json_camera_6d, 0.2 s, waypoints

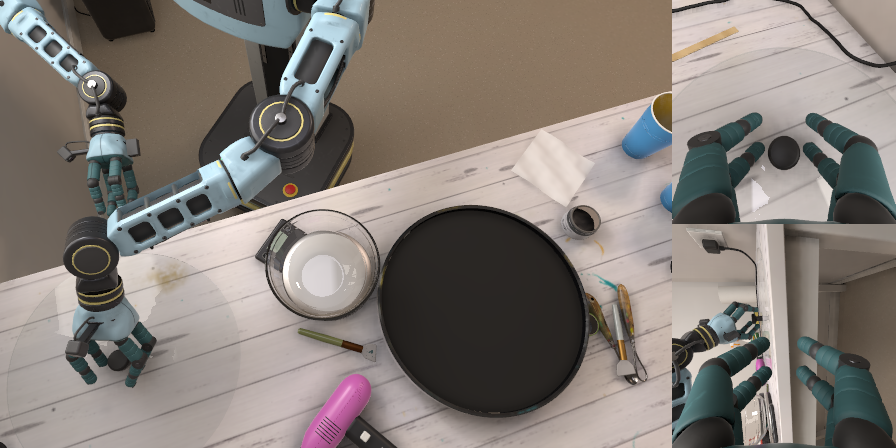R -407 -32 861, 16 98 -9, -8 11 99, 28, tips 19 -22 131, 19 22 131, -19 22 131, -19 -22 131. L -345 227 728, -7 89 45, -100 -8 -1, 44, tips 18 30 131, 19 -30 131, -19 -30 131, -19 30 131. Camera 812, 4 -36 -93
{"right": {"position": [-0.407, -0.032, 0.861], "rotation": [-0.984, 0.151, -0.093, -0.078, 0.107, 0.991], "gripper": 0.028, "thumb": [0.019, -0.022, 0.131], "index": [0.019, 0.022, 0.131], "middle": [-0.019, 0.022, 0.131], "ring": [-0.019, -0.022, 0.131]}, "left": {"position": [-0.345, 0.227, 0.728], "rotation": [-0.028, 0.454, -0.891, -0.997, -0.077, -0.008], "gripper": 0.044, "thumb": [0.018, 0.030, 0.131], "index": [0.019, -0.030, 0.131], "middle": [-0.019, -0.030, 0.131], "ring": [-0.019, 0.030, 0.131]}}

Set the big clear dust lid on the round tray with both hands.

{"right": {"position": [-0.407, -0.032, 0.861], "rotation": [-0.984, 0.152, -0.093, -0.077, 0.107, 0.991], "gripper": 0.027, "thumb": [0.019, -0.022, 0.131], "index": [0.019, 0.022, 0.131], "middle": [-0.019, 0.022, 0.131], "ring": [-0.019, -0.022, 0.131]}, "left": {"position": [-0.346, 0.230, 0.729], "rotation": [-0.028, 0.450, -0.893, -0.997, -0.079, -0.008], "gripper": 0.044, "thumb": [0.018, 0.030, 0.131], "index": [0.019, -0.030, 0.131], "middle": [-0.019, -0.030, 0.131], "ring": [-0.019, 0.030, 0.131]}}
